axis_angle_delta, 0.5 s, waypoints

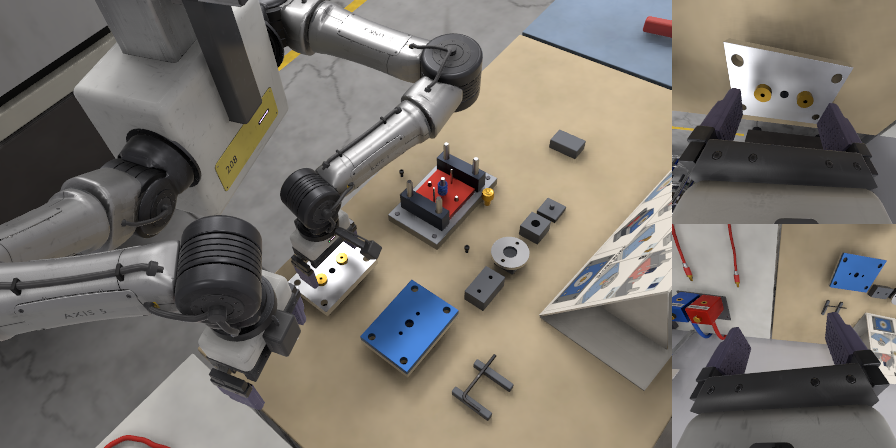R 388 -409 370, 0 0 -100, 0 100 0, 94. L 281 -120 81, 0 0 -100, -32 -95 0, 94. Base. Camera 650 -594 967, -35 49 -80, 90 40 -15

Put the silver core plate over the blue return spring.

left position: 0.1 0.0 -2.7; rotation: -0.80 0.39 0.46 0.7
base: 0.0 0.0 0.0
